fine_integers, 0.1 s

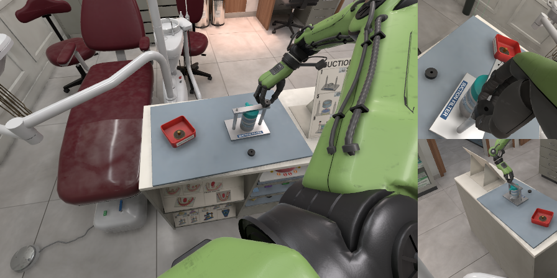R 439 -490 154, -9 0 -100, 29 96 -3, 18, tips 14 30 124, 24 63 125, 6 64 124, -10 40 59. Base. Camera 112 -39 624, 50 -30 -81, -52 -86 0
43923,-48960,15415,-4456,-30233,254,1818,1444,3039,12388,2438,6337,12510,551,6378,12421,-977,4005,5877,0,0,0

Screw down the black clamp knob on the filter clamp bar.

43970,-48911,15429,-8727,-28658,-601,462,1642,3881,12144,2333,5988,12411,609,6081,12328,-978,4113,5672,3,1,0
